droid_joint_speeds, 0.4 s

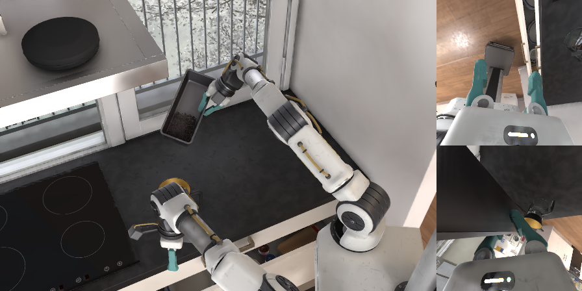R joints 31 56 -43 61 -103 -77 18, 505 -564 255, 61 20 -77, -79 18 -58, 3. L joints 10 48 62 72 138 -83 -132, 503 -36 286, 0 0 -100, 0 -100 0, 72. Torso joints 675. Camera 318 616 1355, 8 -68 -73, -99 -11 -1

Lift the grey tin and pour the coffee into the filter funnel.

[-0.28, 0.03, 0.09, -0.11, 0.04, 0.18, -0.18, 1.00, 0.00, 0.00, 0.00, 0.00, 0.00, 0.00, 0.00, 0.00, 0.000]
